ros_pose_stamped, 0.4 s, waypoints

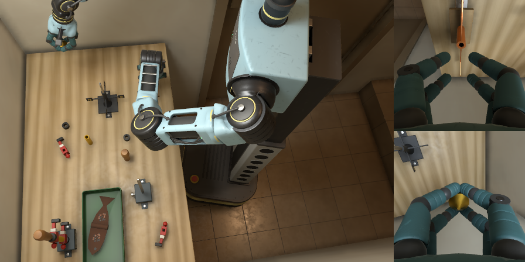R 671 -67 312, 28 8 -96, 95 12 29, 0, tips 20 -5 129, 19 7 130, -19 8 130, -19 -8 130. L 385 -109 132, 9 -32 -94, 96 28 0, 24, tips 19 20 131, 19 -20 131, -19 -20 131, -19 20 131. Base. Camera 208 555 1300, -2 -36 -93, -99 -13 8
right_pose: {position: {x: 0.6715, y: -0.0667, z: 0.3123}, orientation: {x: 0.651, y: 0.745, z: 0.125, w: 0.078}}
right_gripper: {position: 0.0000}
right_thumb: {thumb_x: 0.0197, thumb_y: -0.0054, thumb_z: 0.1293}
right_index: {index_x: 0.0186, index_y: 0.0073, index_z: 0.1303}
right_middle: {middle_x: -0.0186, middle_y: 0.0075, middle_z: 0.1297}
right_ring: {ring_x: -0.0186, ring_y: -0.0080, ring_z: 0.1302}
left_pose: {position: {x: 0.3848, y: -0.1095, z: 0.1317}, orientation: {x: 0.591, y: 0.788, z: -0.102, w: 0.136}}
left_gripper: {position: 0.0240}
left_thumb: {thumb_x: 0.0186, thumb_y: 0.0201, thumb_z: 0.1308}
left_index: {index_x: 0.0186, index_y: -0.0201, index_z: 0.1309}
left_middle: {middle_x: -0.0186, middle_y: -0.0203, middle_z: 0.1310}
left_ring: {ring_x: -0.0186, ring_y: 0.0199, ring_z: 0.1310}
base: {forward: 0.0000, left: 0.0000, turn_left: 0.000}

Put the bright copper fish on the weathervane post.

right_pose: {position: {x: 0.6712, y: -0.0671, z: 0.3129}, orientation: {x: 0.651, y: 0.745, z: 0.125, w: 0.078}}
right_gripper: {position: 0.0005}
right_thumb: {thumb_x: 0.0187, thumb_y: 0.0031, thumb_z: 0.1253}
right_index: {index_x: 0.0186, index_y: -0.0101, index_z: 0.1211}
right_middle: {middle_x: -0.0186, middle_y: -0.0074, middle_z: 0.1224}
right_ring: {ring_x: -0.0186, ring_y: 0.0102, ring_z: 0.1208}
left_pose: {position: {x: 0.3869, y: -0.1051, z: 0.0582}, orientation: {x: 0.591, y: 0.787, z: -0.105, w: 0.141}}
left_gripper: {position: 0.0238}
left_thumb: {thumb_x: 0.0186, thumb_y: 0.0209, thumb_z: 0.1307}
left_index: {index_x: 0.0186, index_y: -0.0207, index_z: 0.1307}
left_middle: {middle_x: -0.0186, middle_y: -0.0202, middle_z: 0.1310}
left_ring: {ring_x: -0.0186, ring_y: 0.0203, ring_z: 0.1310}
base: {forward: -0.0001, left: -0.0001, turn_left: 0.000}
